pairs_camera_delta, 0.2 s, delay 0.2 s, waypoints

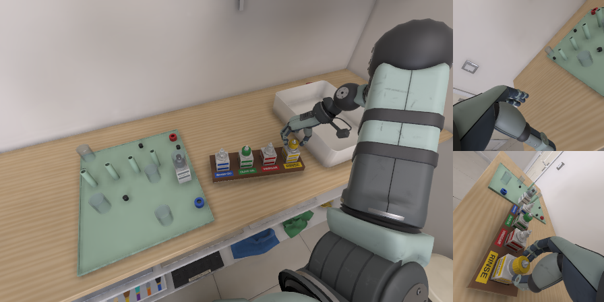R 218 -29 682, 1 67 74, -97 -18 17, 35, tips 12 15 105, 20 63 105, 5 63 105, -8 34 55. L -494 199 351, 0 66 75, 54 63 -56, 81, tips 13 10 103, 18 -89 104, 3 -89 105, -11 -90 102. Base. Head -33 48. Camera 598, 0 -66 -75

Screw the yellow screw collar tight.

R: rotation rx=+0.0 ry=-29.7 rz=-33.2 grip=+1 thumb thumb_x=+0 thumb_y=+0 thumb_z=+0 index index_x=+1 index_y=+0 index_z=+0 middle middle_x=+0 middle_y=+1 middle_z=+0 ring ring_x=+0 ring_y=+0 ring_z=-1 | L: position x=+0 y=+0 z=+0 rotation rx=+0.1 ry=+0.0 rz=+0.0 | base forward=+0 left=+1 turn_left=+0.0 | head pan=+0.2 tilt=+0.0
